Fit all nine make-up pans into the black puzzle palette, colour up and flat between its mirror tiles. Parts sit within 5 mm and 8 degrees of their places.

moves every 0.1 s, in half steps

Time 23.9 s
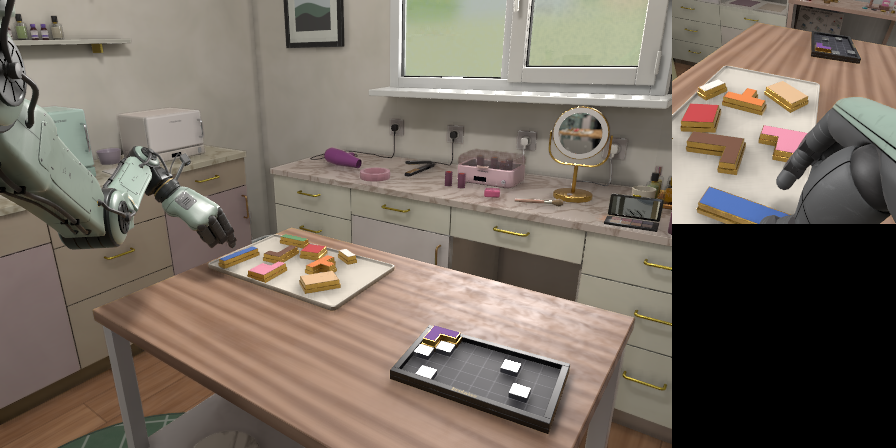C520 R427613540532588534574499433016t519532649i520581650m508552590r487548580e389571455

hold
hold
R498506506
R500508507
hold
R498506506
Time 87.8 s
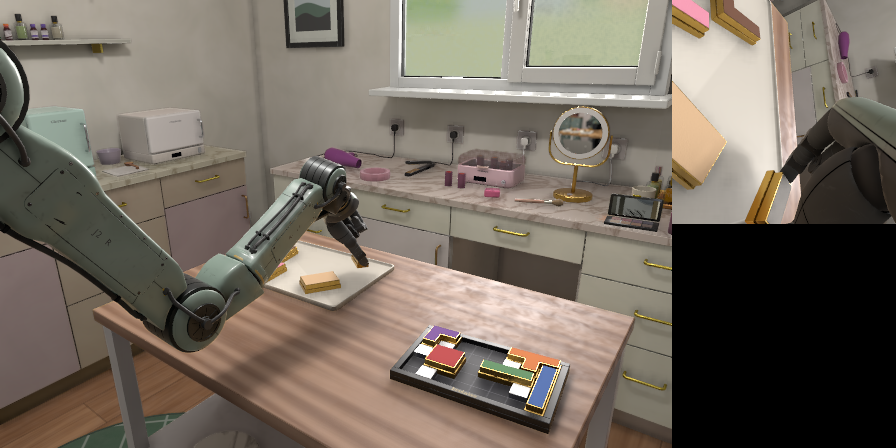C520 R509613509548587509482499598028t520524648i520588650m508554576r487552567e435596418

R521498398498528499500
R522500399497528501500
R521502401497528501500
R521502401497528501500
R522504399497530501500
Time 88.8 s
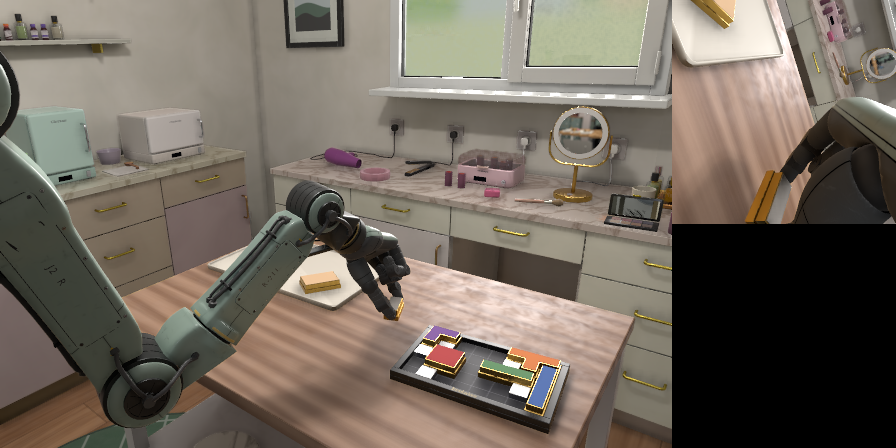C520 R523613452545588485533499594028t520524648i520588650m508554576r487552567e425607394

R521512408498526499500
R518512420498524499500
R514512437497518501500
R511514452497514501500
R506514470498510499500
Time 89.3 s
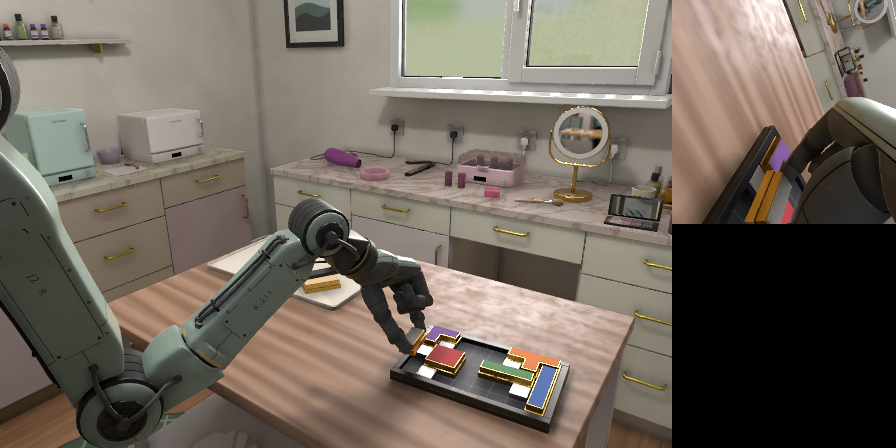C520 R528616431541588476551500586028t520524648i520588650m508554576r487552567e421608387

R502512487498506499500
R498508496
R497504501
hold
hold
hold
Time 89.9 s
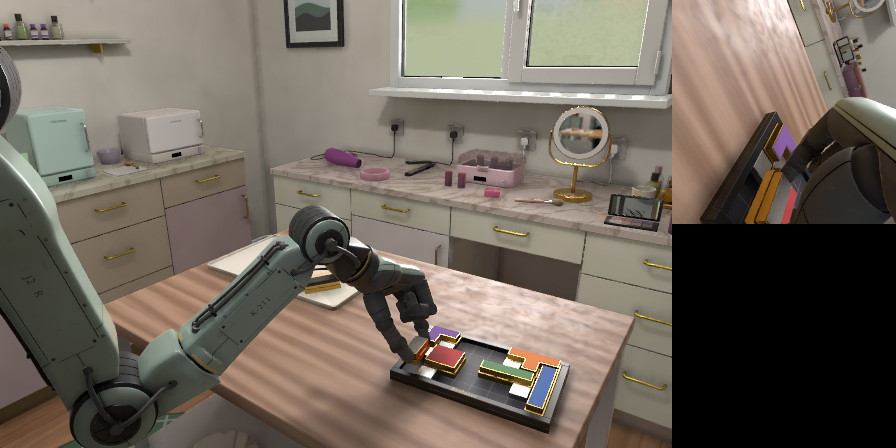C520 R528617429541587474553500585028t520524648i520588650m508554576r487552567e420609387

hold
R497502505
R498502506
hold
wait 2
R495506504497500498500
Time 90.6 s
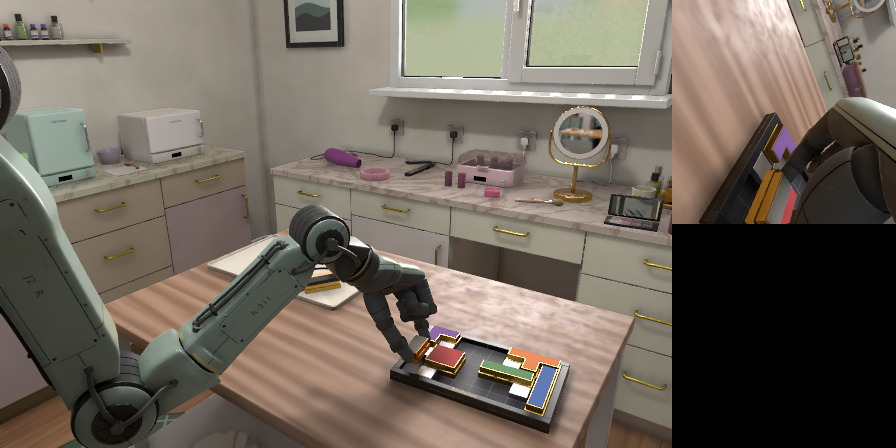C520 R529617429541587474553500585028t520524648i520588650m508554576r487552567e421609387

R494512506493502496500
R493518507491502496500
R494522508491500496500
R497520505493500496500
R497514505495500497500
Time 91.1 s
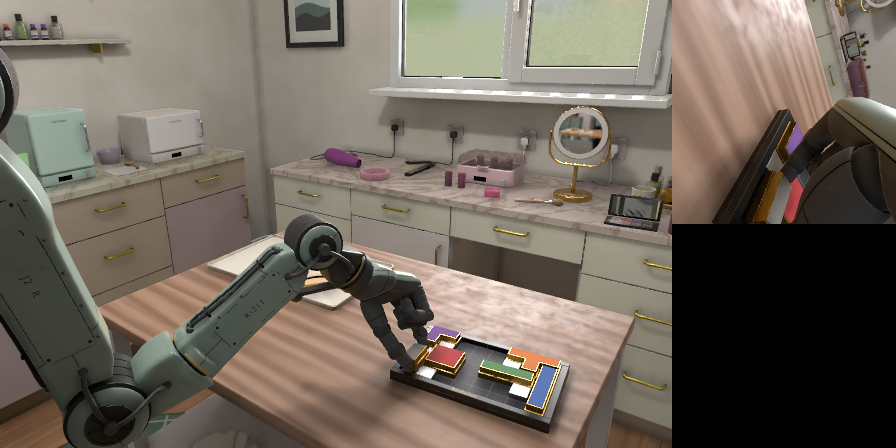C520 R528621430544584468554504584028t520524648i520588650m508554576r487552567e418609387

hold
R497504505
R496504507
R497502508
R498502506505500503500
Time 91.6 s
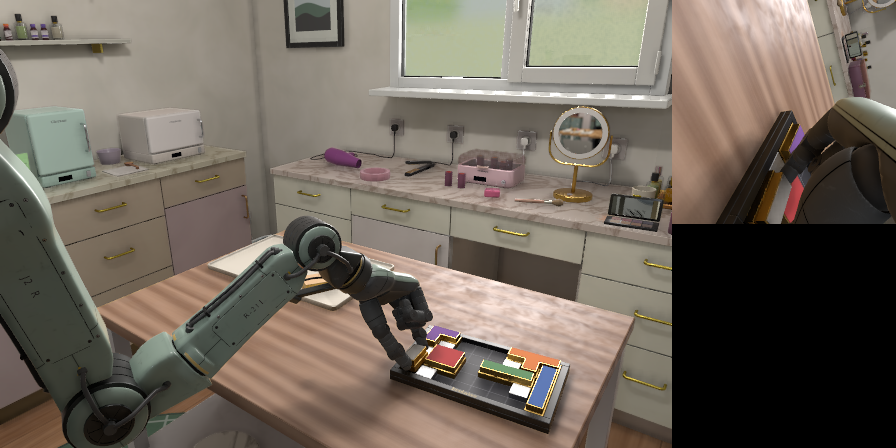C520 R528622431544584467554504584028t519524648i520588650m508554576r487552567e417609387

R499504502510500507500
R500504500511500505500
R500504500511500505500t501511498i501489498
Rt500504500i500496500
Rt500499500i500501500
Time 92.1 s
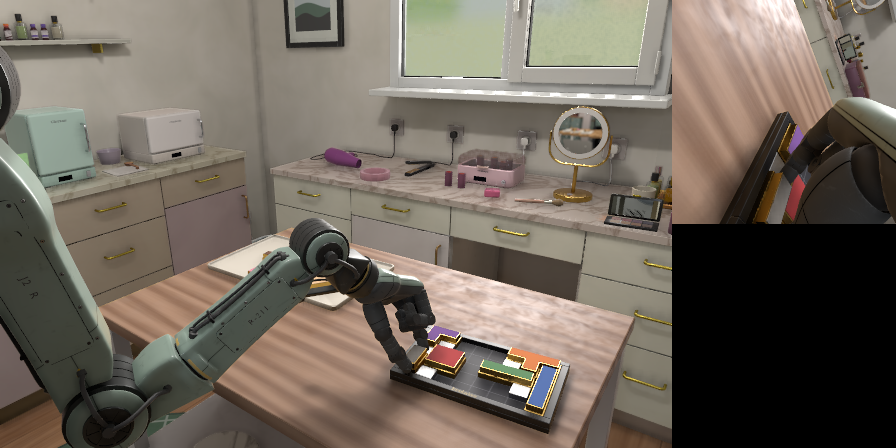C520 R528622430540588475554500584030t519522649i520588650m508554576r487552567e418609386

hold
Ri500501500
Rt500499500i500501500
Rt500498500i500503500
Rt500496500i500504500
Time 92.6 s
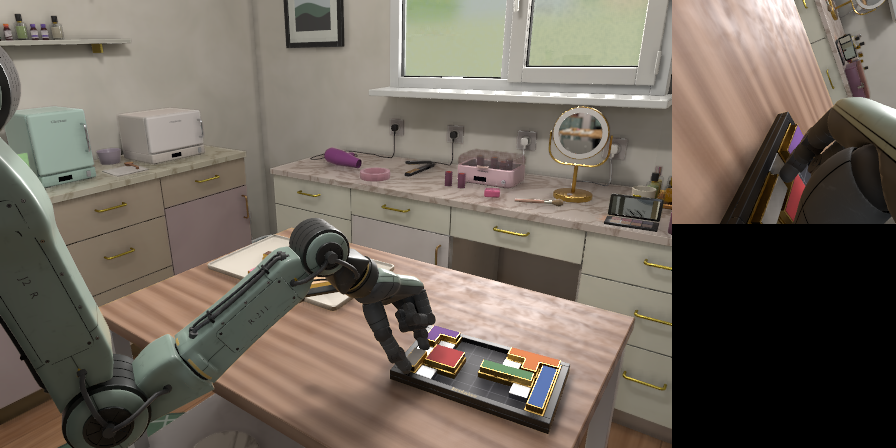C520 R528622430540588474554500584033t519520649i520591650m508554576r487552567e418609386

Rt500497500i500504500m500499502r500499502
Rt500499500m500499507r500498506
R496504502m500500507
Rm500500507r500499506
Rm500500507r500499506
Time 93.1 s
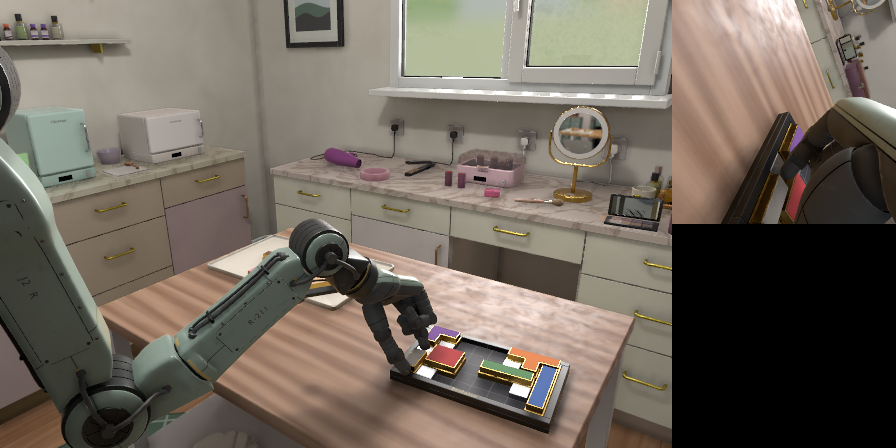C520 R528623430540588474554500584036t519518649i520594650m508553584r487550573e418609386

R498502503r500499506
hold
R498500503
R498490503
R494476506502500501500
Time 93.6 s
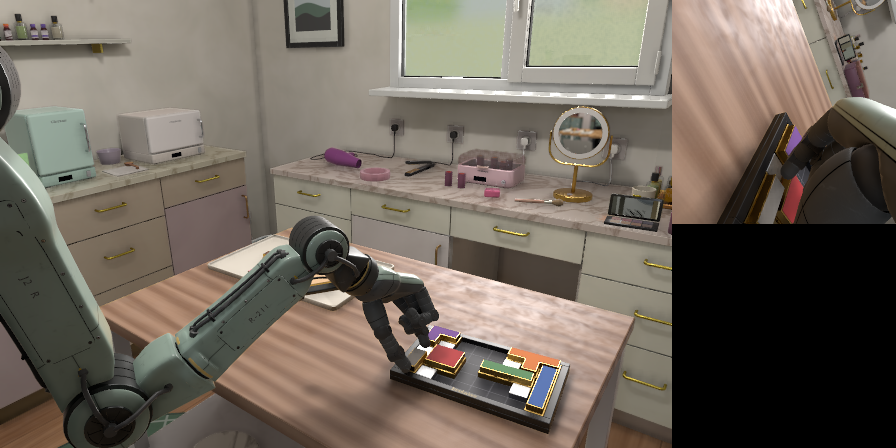C520 R528621430540588474554500584036t519518649i520594650m508553589r487549579e419609386

R479462524511498502500
R462456542521498502500t500499500
R446460558529498503500
R438466569534498506500m500500501
R435474574534496506500
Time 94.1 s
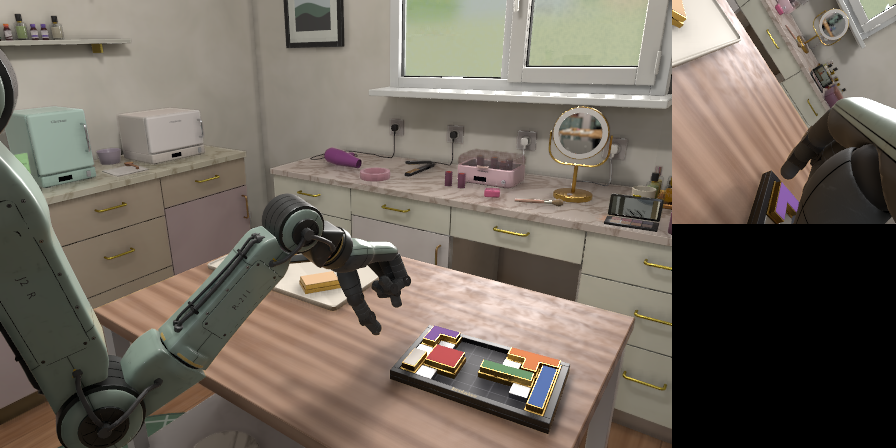C520 R516610445537593498553481583037t519518649i520594650m508553589r487549579e416610386

R435480574534496506500
R436484577532494510500
R433488580528492512500
R433492580525490512500
R435496582522490515500
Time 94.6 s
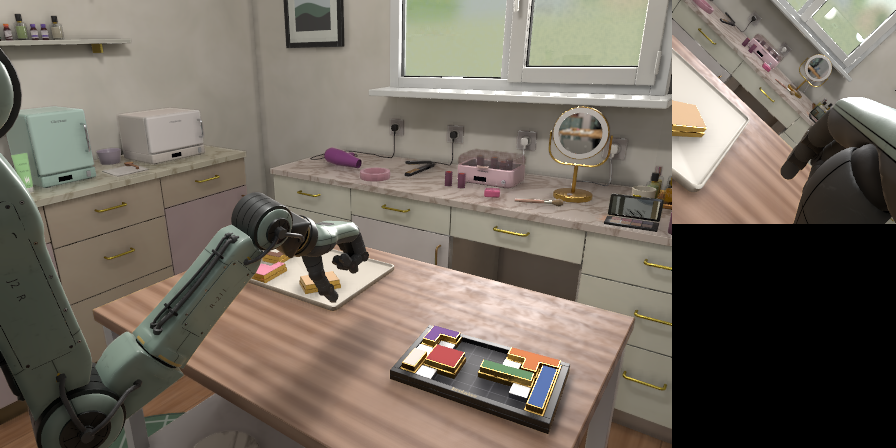C520 R499605464529593523551465579037t519517649i520594650m508553590r487549579e409611384

R435498582518492520500
R436502584514492522500
R436506584509490523500
R437508586505490525500
R439510587501492530500
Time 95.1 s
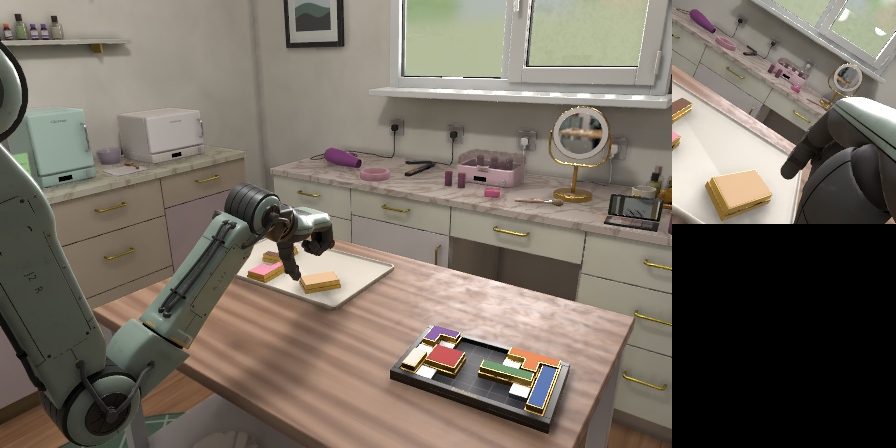C520 R479605489504594535552468579037t519517649i520594650m508553590r487549579e411610390

R439512587499492533500
R440516585495494535500
R442520582492494533500
R447522575491496530500
R455522566493498529500
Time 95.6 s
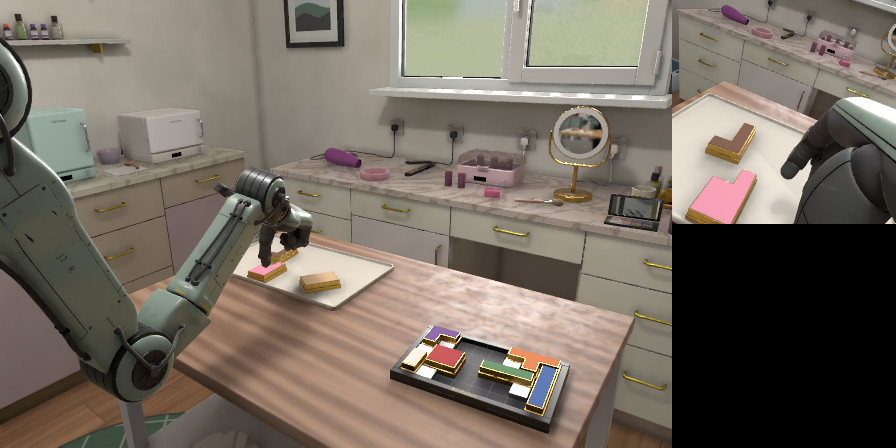C520 R464609509476593529554488583037t519517649i520594650m508553590r487549579e418606405

R465522551493498524500
R473522540495500518500
R483520525497500512500
R488514514498500506500
R494510506
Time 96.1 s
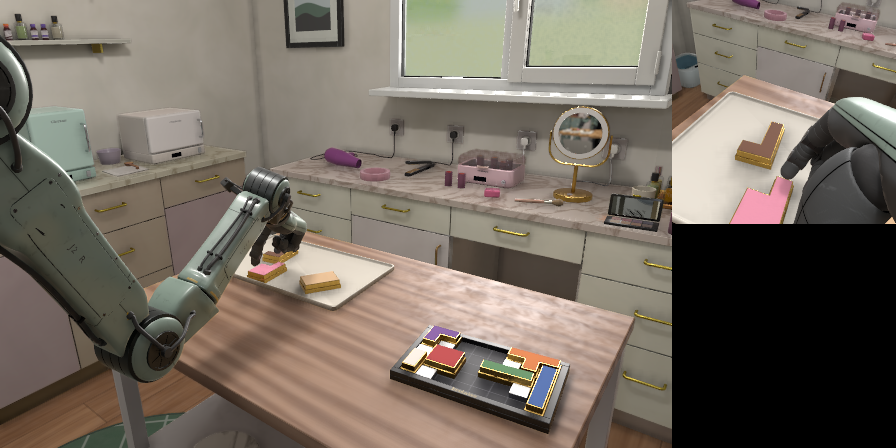C520 R456614518462589525555500584037t519517649i520594650m508553590r487549579e420603412

hold
hold
hold
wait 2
R500504500
hold
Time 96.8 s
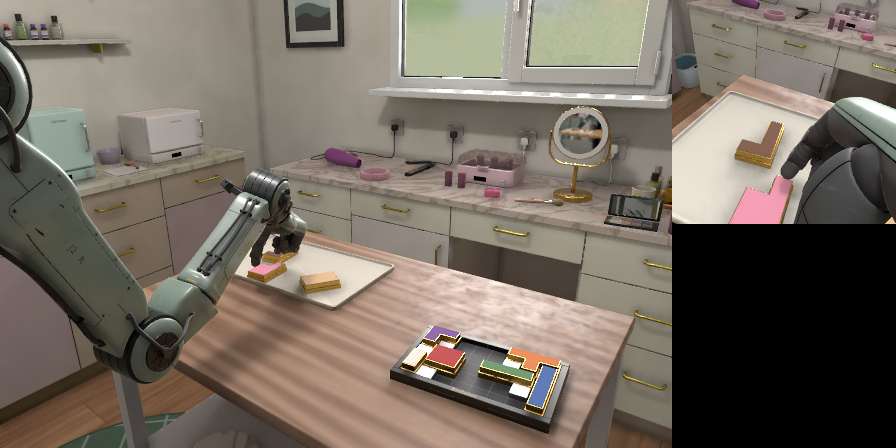C520 R457614517462589525555500584037t519517649i520594650m508553590r487549579e420603412

hold
hold
R491506506
R484510513
R475520519
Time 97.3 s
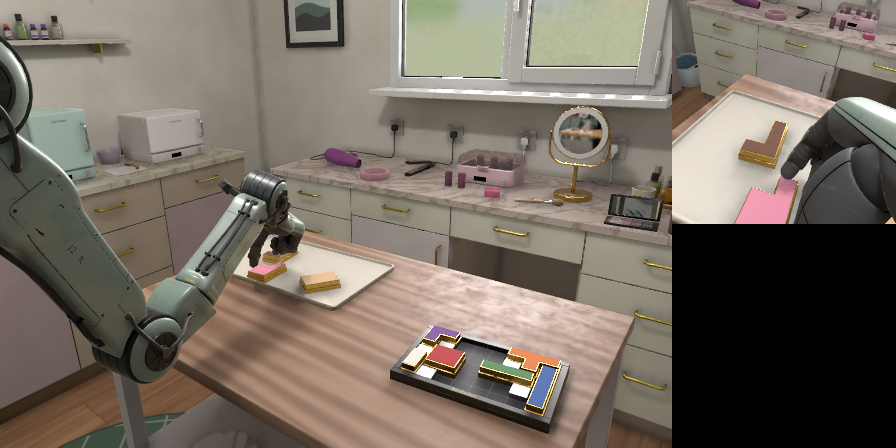C520 R455615518462589525555500584037t519517649i520594650m508553590r487549579e420603412

R469530525
R475540519
R486542510t500502500i499499500
R495534504t500504500i500496500m500500499
R499522502t500501500i500499500m499500500
